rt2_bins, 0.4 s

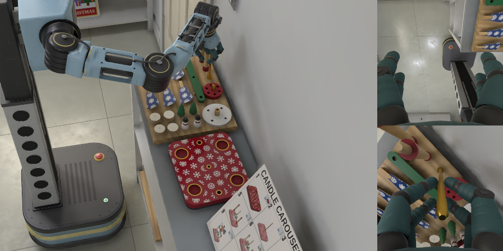R 568 -55 160, 13 14 -98, 72 -69 0, 8, tips 19 -11 132, 19 14 131, -19 13 131, -19 -14 131. L 402 255 320, 0 0 -100, 0 -100 0, 112, tips 19 66 131, 19 -66 131, -19 -66 131, -19 66 131. Base. Camera 125 -1450 1475, 17 63 -76, 97 -22 4

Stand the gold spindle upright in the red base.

0 128 128 128 128 128 128 255 128 128 128 128 128 128 128 124 128 128 133 128 128 128 128 128 128 128 0 128 128 128 128 128 128 128 128 128 128 128 128 128 128 128
